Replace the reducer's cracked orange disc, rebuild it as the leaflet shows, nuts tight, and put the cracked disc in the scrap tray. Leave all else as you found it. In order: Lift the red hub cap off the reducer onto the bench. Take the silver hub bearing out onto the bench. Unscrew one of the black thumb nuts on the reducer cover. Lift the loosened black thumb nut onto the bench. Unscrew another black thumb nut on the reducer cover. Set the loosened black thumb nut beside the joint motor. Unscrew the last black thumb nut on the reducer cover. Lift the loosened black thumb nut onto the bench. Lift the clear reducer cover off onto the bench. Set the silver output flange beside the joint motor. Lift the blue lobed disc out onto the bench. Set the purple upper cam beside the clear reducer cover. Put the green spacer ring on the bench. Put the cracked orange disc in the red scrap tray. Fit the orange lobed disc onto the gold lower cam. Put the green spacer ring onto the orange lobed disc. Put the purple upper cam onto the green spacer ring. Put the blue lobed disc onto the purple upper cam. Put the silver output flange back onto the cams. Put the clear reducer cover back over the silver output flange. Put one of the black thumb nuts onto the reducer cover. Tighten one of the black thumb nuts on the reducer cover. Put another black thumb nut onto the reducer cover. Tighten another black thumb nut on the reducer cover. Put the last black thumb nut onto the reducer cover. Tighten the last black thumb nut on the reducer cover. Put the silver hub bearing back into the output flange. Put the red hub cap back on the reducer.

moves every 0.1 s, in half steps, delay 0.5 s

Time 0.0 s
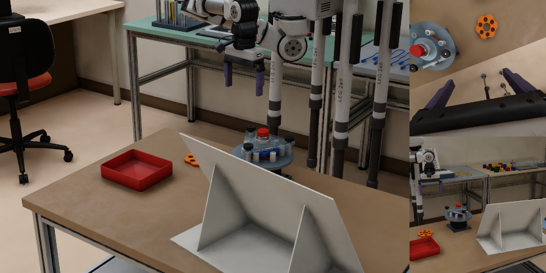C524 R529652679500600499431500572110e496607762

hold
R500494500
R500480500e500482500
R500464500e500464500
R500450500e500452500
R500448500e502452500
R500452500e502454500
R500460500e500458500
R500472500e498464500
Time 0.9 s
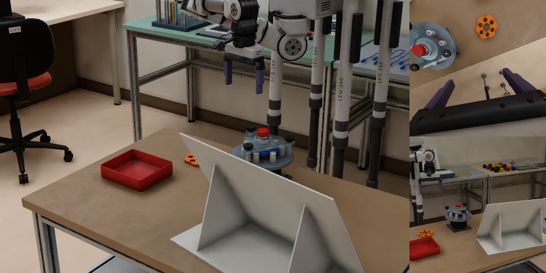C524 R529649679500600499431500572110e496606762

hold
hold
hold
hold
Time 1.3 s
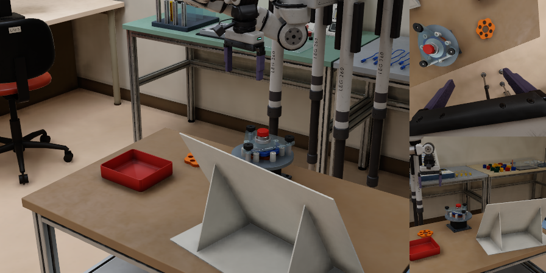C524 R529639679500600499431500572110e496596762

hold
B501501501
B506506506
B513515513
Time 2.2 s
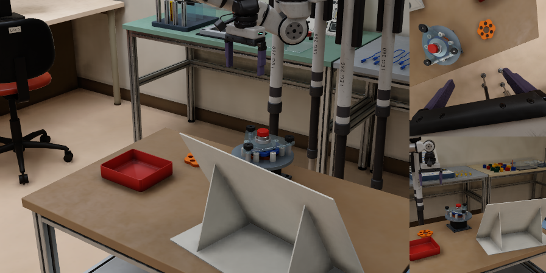C524 R531636677500600499430501571110e496591761

B533539533
B529534529
B523527523
B516518516
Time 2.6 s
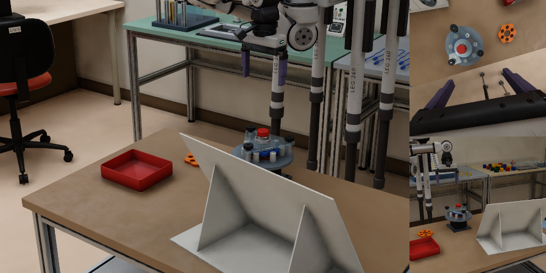C524 R544637652500600499424500565110e502591736

B508509509
hold
hold
hold
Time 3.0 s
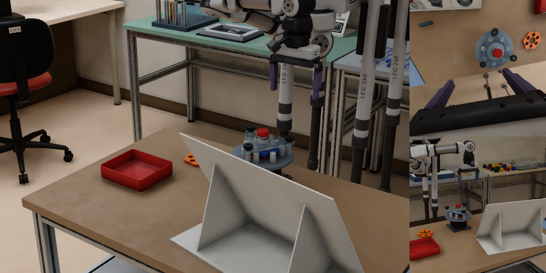C524 R561637626500600500419500558110e512591704

hold
hold
hold
hold
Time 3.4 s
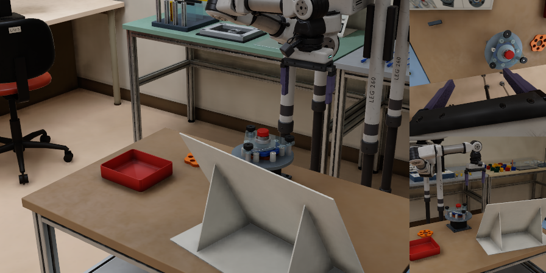C524 R565637620500600499417500556110e516591694

E488500
E462501
E428502
E400504
E388504
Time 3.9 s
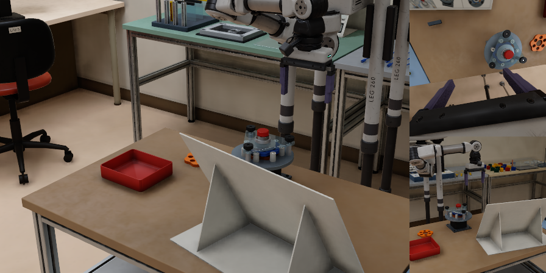C524 R565637620500600499418500557110e516591695

E398504
E427502
hold
hold
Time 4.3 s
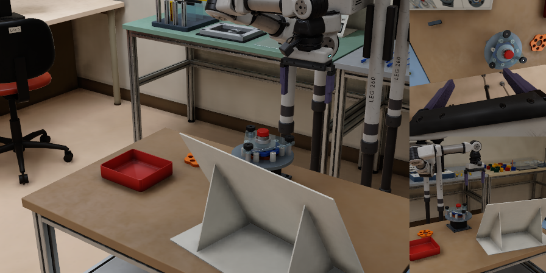C524 R565637620500600499417500557110e516591695

hold
hold
hold
hold
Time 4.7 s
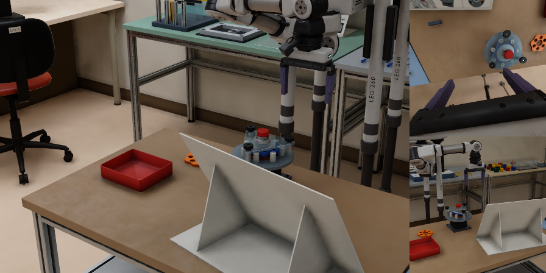C524 R565637620500600499418500557110e516591695

R479500512500500500460
R454500524502500499460
R427504538502500499460
R414512544500500500460
R412534546500500500461
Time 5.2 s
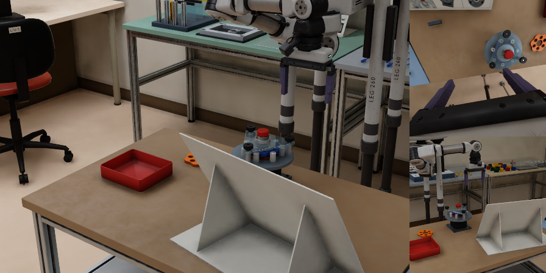C524 R565637620500600499418500557110e516591695

R421554540
R443576530
R465582519
R484568509e490526514
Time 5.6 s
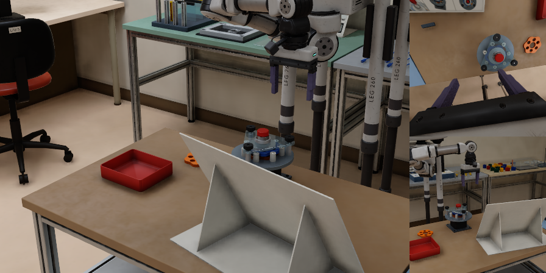C524 R555637626500600500417500557081e513593702

R495546503
R500522500
hold
hold
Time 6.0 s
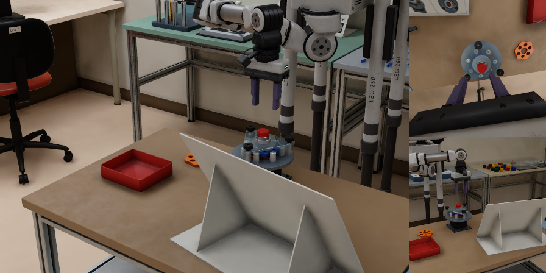C524 R541649633501600500417501556050e506601715

hold
R504514509
R505530518498500501500
R504540517
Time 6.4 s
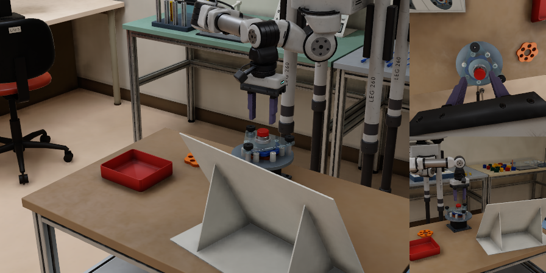C524 R539658634500600500417500556050e505606717

R502540511
R502538503
R500530500
R500516500
hold
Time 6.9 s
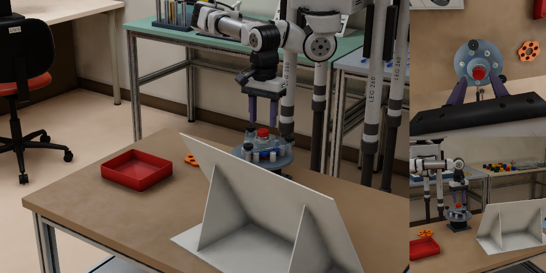C524 R540662636500600499417500557050e504607718

hold
R500500500500500500460
R500500500500500500460
R500500500500500500460
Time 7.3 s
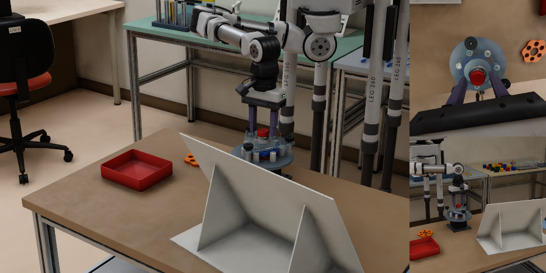C524 R540669637500600499418500557050e503610719

hold
hold
R500500500500500500466
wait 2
R500492500
R499484498
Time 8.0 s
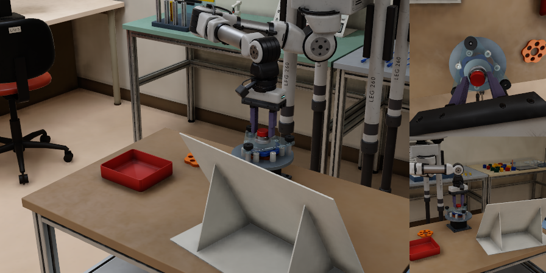C524 R540669637500600499418500557034e503611719

R493474497
R484474494
R461484483
R436494471
R416504463
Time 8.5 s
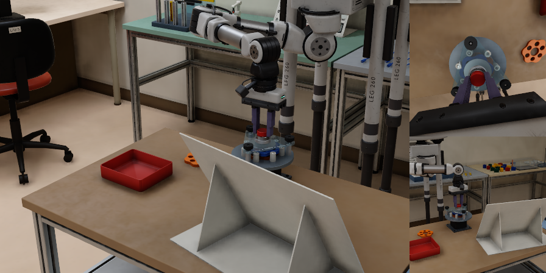C524 R540668637500600499417500556031e503611719

R406512458
R402520456
R402528456
R406538458
